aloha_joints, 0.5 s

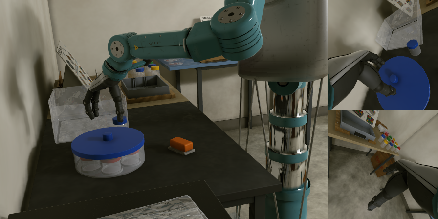R joints -22 44 23 112 49 -59 0, 357 -466 942, 0 0 -100, 100 0 0, 96, tips 15 -12 123, 21 106 124, 4 106 125. L joints -29 54 24 105 58 -49 1, 353 512 942, 0 -1 -100, -100 -4 1, 79, tips 15 0 124, 24 -94 126, 6 -94 126. Torso joints 426. Base. Camera -342 1220 1262, 55 -78 -31, -83 -56 -6
[-0.509, 0.950, 0.425, 1.827, 1.008, -0.861, 0.020, 0.82, 0.015, 0.000, 0.124, 0.024, -0.094, 0.126, 0.006, -0.094, 0.126, -0.390, 0.772, 0.403, 1.952, 0.850, -1.031, -0.001, 1.00, 0.015, -0.012, 0.123, 0.021, 0.106, 0.124, 0.004, 0.106, 0.125, 0.426, 0.000, 0.000, 0.000]

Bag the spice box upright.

[-0.476, 0.940, 0.380, 1.787, 0.983, -0.834, 0.019, 0.83, 0.015, 0.000, 0.124, 0.024, -0.094, 0.126, 0.006, -0.093, 0.126, -0.391, 0.772, 0.403, 1.952, 0.850, -1.031, -0.001, 1.00, 0.015, -0.012, 0.123, 0.021, 0.106, 0.124, 0.004, 0.106, 0.125, 0.426, 0.000, 0.000, 0.000]
